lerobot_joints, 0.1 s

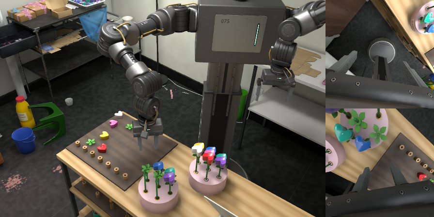R joints 97 43 -116 95 -69 3 -52, 534 -354 179, 0 0 -100, 23 -97 0, 49. L joints 128 14 -120 136 -51 13 -153, 365 130 321, 0 0 -100, 0 -100 0, 110. Torso joints 887. Camera 1430 -232 1043, -80 -6 -60, -8 100 0
{"right_j1.pos": 97.4, "right_j2.pos": 42.7, "right_j3.pos": -116.0, "right_j4.pos": 94.9, "right_j5.pos": -68.7, "right_j6.pos": 3.4, "right_j7.pos": -51.6, "right_grip.pos": 45, "left_j1.pos": 128.1, "left_j2.pos": 14.3, "left_j3.pos": -120.3, "left_j4.pos": 136.3, "left_j5.pos": -50.8, "left_j6.pos": 12.7, "left_j7.pos": -153.5, "left_grip.pos": 100, "t1.pos": 887.4}

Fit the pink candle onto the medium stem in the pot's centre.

{"right_j1.pos": 96.3, "right_j2.pos": 53.0, "right_j3.pos": -117.4, "right_j4.pos": 105.8, "right_j5.pos": -67.9, "right_j6.pos": -2.4, "right_j7.pos": -53.3, "right_grip.pos": 45, "left_j1.pos": 128.1, "left_j2.pos": 14.1, "left_j3.pos": -120.2, "left_j4.pos": 136.4, "left_j5.pos": -50.8, "left_j6.pos": 12.7, "left_j7.pos": -153.2, "left_grip.pos": 100, "t1.pos": 887.5}
